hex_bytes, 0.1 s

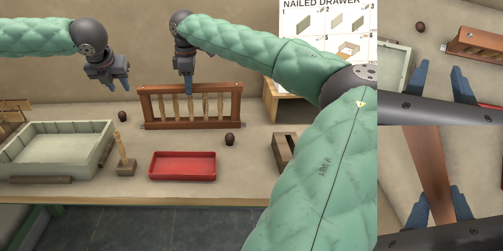R -27 398 762, 0 100 0, -7 0 -100, 33. L -242 341 694, 3 88 47, 100 0 -7, 36. Camera 1360, -4 59 81, 100 7 0

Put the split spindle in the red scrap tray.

80080076C800800800D13800800800800800800AB6
